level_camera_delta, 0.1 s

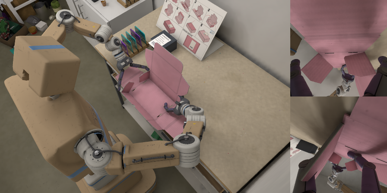R 18 1093 659, -46 54 71, -67 32 -67, 47, tips 0 -32 146, 0 31 147. L -172 1089 791, 41 74 -53, 79 1 62, 126, tips 0 102 127, 0 -103 128. Base. Camera 1968, -9 84 53, 99 11 0

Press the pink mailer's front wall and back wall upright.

R497514499500501498517t500505499i500522502 L511513485494500492500t500500500i500500500 B500500500
